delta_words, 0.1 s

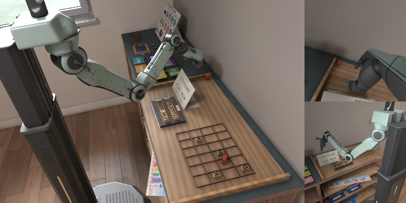R 165 791 1402, -1 97 24, 100 2 -1, 31, tips 19 21 148, 20 91 150, 8 53 90, -13 48 80. Base. Camera 1802, -7 58 81, 99 12 0

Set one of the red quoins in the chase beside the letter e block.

R right 39 down 18 away 28 tipaway 3 cw 2 tipright 1 open 1t500499500i500500500m500500499r500500500 B500500500
